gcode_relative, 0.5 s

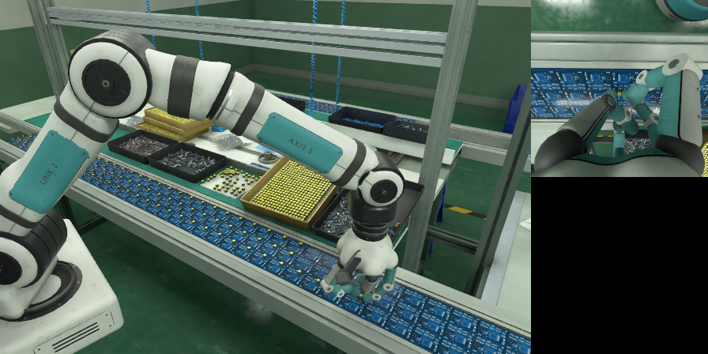R 533 -353 17, 0 1 -100, 62 79 1, 29, tips 0 28 100, 26 -9 109, 7 10 147, -16 21 108, -12 -3 147. Base. Camera 77 -656 565, 54 69 -49, 78 -62 -2

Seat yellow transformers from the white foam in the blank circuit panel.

G91 G1 X0.6 Y-0.1 Z-7.3 A0.0 B0.0 C0.0 S28.2
